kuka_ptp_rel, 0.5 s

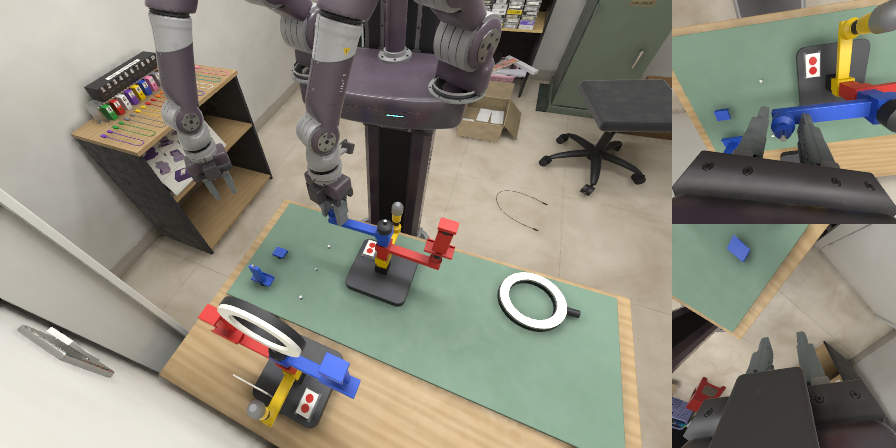R joints 18 38 13 107 0 23 -68, 419 -305 197, -1 0 -100, 77 -64 -1, 33. L joints -30 36 18 103 -6 23 17, 394 6 196, 2 4 -100, 32 95 4, 39. Torso joints 838. Base. Camera 806 265 765, -53 -33 -78, -41 90 -11

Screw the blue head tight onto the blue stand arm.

L: PTP_REL {A1 -0.23, A2 -0.91, A3 2.14, A4 -1.73, A5 -0.75, A6 0.73, A7 59.92}
